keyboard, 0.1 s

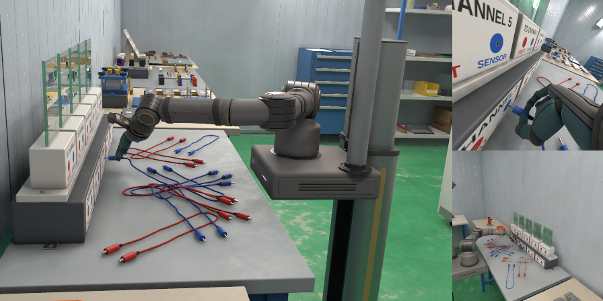R -280 405 1348, -42 90 -4, -12 -1 99, 3, tips 16 27 91, 17 47 92, 5 38 52. Base. Camera 439, 1 26 97, 100 -5 0

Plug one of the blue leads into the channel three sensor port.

> x3
